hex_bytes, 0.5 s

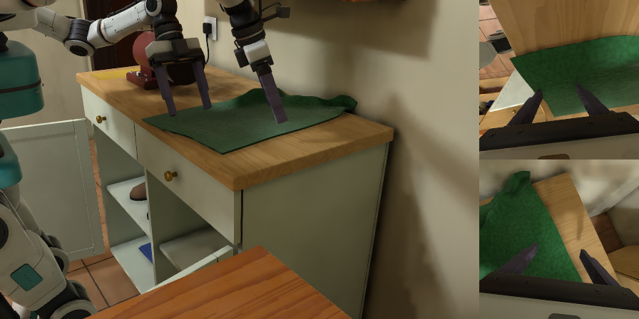R 87 305 967, 36 93 7, 10 4 -99, 109. L -120 325 1031, 28 88 -38, 81 0 59, 87. Camera 1226, 0 41 91, 100 -1 0

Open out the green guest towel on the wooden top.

70D8977FE74B63DC032669979227057E39EF7AA2F2
